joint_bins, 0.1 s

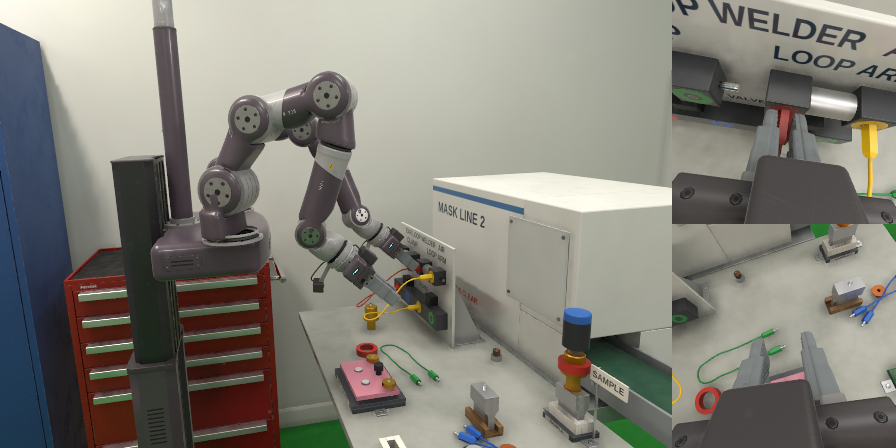R joints 25 27 37 135 -15 -66 -5, 386 -285 239, 74 -9 -67, -13 -99 -1, 33. L joints -25 28 57 73 40 -28 -19, 559 34 203, 73 0 -69, 0 -100 0, 14. Torso joints 894. Base. Camera 68 -1228 594, 21 96 -19, 98 -22 -3

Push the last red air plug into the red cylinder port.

125 133 129 123 137 129 130 77 128 128 128 128 128 128 128 1 128 128 128 128
